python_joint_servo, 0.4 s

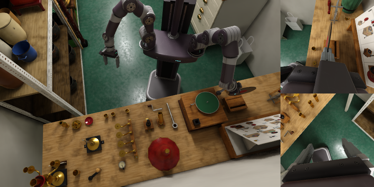R joints 62 0 28 120 50 32 85, 287 -421 233, 43 5 -90, -15 -98 -13, 94. L joints 27 34 -3 118 115 -51 -48, 326 498 241, -28 64 -71, 94 33 -8, 2. Torso joints 719. Base. Camera 919 -3 1289, -38 -13 -92, -22 97 -5
right.servo_j([1.081, -0.004, 0.489, 2.101, 0.873, 0.557, 1.490])
right.gripper.move(0.094)
left.servo_j([0.468, 0.589, -0.057, 2.067, 2.014, -0.891, -0.834])
left.gripper.move(0.002)
torso.move(0.719)
base.move(0.000, 0.000, 0.000)

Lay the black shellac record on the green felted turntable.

left.servo_j([0.326, 0.617, -0.006, 2.113, 1.867, -1.025, -0.804])
left.gripper.move(0.000)
